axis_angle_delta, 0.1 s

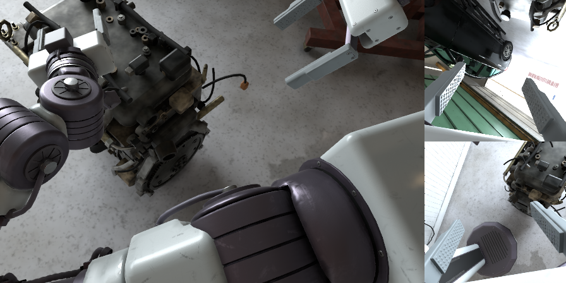R 318 38 1057, 12 61 -78, 96 -28 -8, 104. L 511 342 980, 94 -3 -34, -4 98 -18, 88. Camera 78 272 1416, 34 -20 -92, -32 -94 8

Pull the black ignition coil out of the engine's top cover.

right position: 0.1 0.0 0.0; rotation: 0.99 -0.06 0.13 0.1
left position: 1.1 -1.3 -3.1; rotation: 0.17 0.70 0.69 5.1
